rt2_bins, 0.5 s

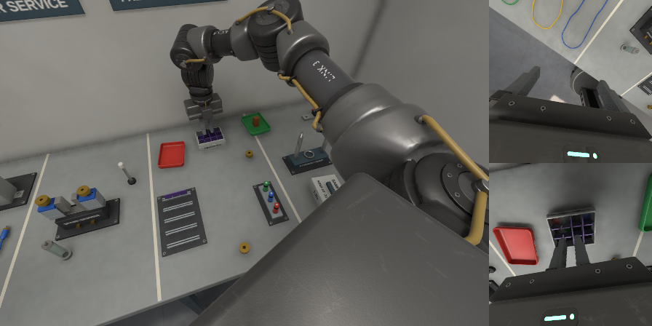R 643 -329 65, 0 0 -100, -28 -96 0, 16. L 472 388 243, 0 0 -100, 0 -100 0, 110. Base. Head -40 50. Camera 110 -50 583, 49 -41 -77, -64 -77 0

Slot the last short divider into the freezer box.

0 106 162 145 127 127 200 218 128 128 128 128 128 128 0 128 128 128 128 128
